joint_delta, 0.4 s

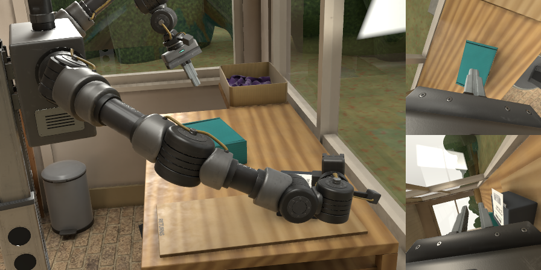R joints 61 61 -84 44 15 75 -8, 631 -525 162, 54 84 -11, -5 -10 -99, 24. L joints 125 5 -102 117 -64 3 115, 467 -17 266, 35 -20 -91, -94 -4 -35, 0. Torso joints 782. Base. Camera 5 -1458 697, 29 88 -37, 94 -33 -6

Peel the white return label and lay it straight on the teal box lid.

R494499502498510501506500 L497500497502502495501500 T458 B500500500
